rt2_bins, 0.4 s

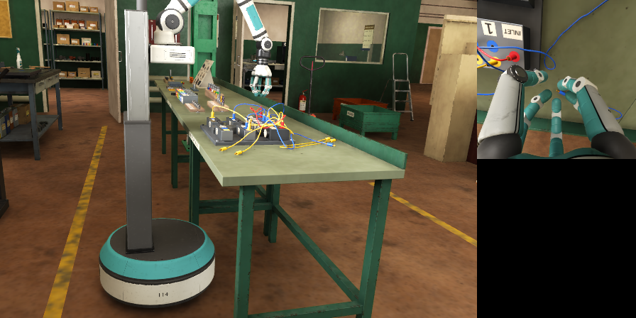R 537 37 1029, -5 -4 -100, 72 69 -7, 41, tips 0 -37 146, 15 -5 147, 14 20 147, -14 20 147, -15 -5 147. Base. Camera -137 -2013 1259, 26 93 -26, 97 -26 4

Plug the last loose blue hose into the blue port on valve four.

0 183 172 103 126 130 206 189 128 128 128 128 128 128 128 128 128 128 128 128 128 128 128 128 128 128
